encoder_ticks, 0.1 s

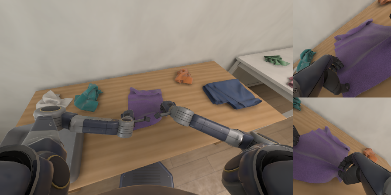R joints 60 53 -109 120 14 -70 64, 429 -111 861, 9 8 -99, 99 12 10, 1, tips 18 44 122, 23 60 125, 4 60 125, -13 55 122, -28 57 109. L joints 37 62 -120 117 12 -89 111, 393 92 818, 7 -6 -100, -97 -25 -5, 54, tips 14 -13 124, 21 -81 125, 4 -82 125, -13 -80 122, -28 -81 109. Torso joints 572. Base. Head 0 52. Camera 108 0 1426, 62 0 -79, 0 -100 0
2732,2655,813,3417,2210,1254,2774,1,18,44,122,23,60,125,4,60,125,-13,55,122,-28,57,109,2469,2756,682,3377,2182,1040,3315,54,14,-13,124,21,-81,125,4,-82,125,-13,-80,122,-28,-81,109,572,0,0,2048,2047,2636

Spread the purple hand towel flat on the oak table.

2731,2656,814,3417,2212,1254,2774,0,20,71,106,20,40,117,5,51,120,-13,55,122,-28,57,109,2470,2755,676,3372,2176,1043,3317,34,15,-29,122,21,-74,124,4,-77,124,-13,-76,122,-28,-78,109,571,0,0,2048,2048,2636
